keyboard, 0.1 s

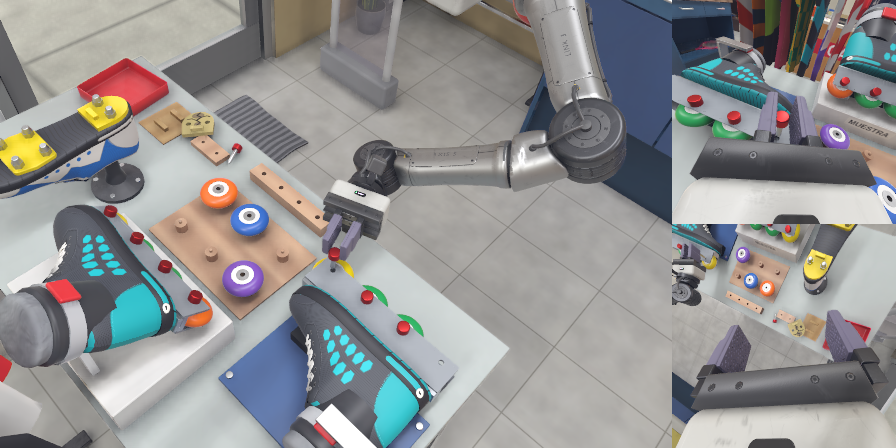R -255 473 943, -6 72 -69, -98 7 16, 94. L 42 718 515, -41 3 -91, -91 0 41, 18. Camera 865, 4 79 61, 100 -6 0

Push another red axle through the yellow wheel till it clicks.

L> f2 x18
